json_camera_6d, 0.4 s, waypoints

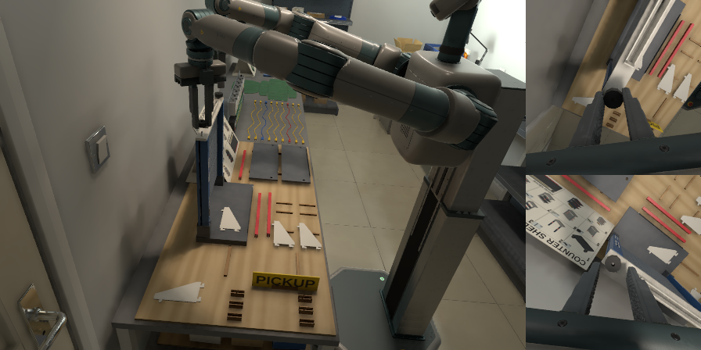R -159 -333 1251, -7 85 53, 42 51 -75, 42. L -173 -150 991, -7 85 53, 83 -24 50, 28. Base. Camera 861, 7 -85 -53
{"right": {"position": [-0.159, -0.333, 1.251], "rotation": [0.905, -0.168, 0.391, 0.419, 0.507, -0.753], "gripper": 0.042}, "left": {"position": [-0.173, -0.150, 0.991], "rotation": [-0.552, -0.474, 0.686, 0.831, -0.244, 0.500], "gripper": 0.028}, "base": [0.000, 0.000, 0.000]}

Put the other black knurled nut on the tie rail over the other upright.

{"right": {"position": [-0.159, -0.334, 1.251], "rotation": [0.905, -0.168, 0.391, 0.419, 0.507, -0.753], "gripper": 0.042}, "left": {"position": [-0.175, -0.133, 1.001], "rotation": [-0.552, -0.474, 0.685, 0.831, -0.244, 0.501], "gripper": 0.019}, "base": [0.000, 0.000, 0.000]}
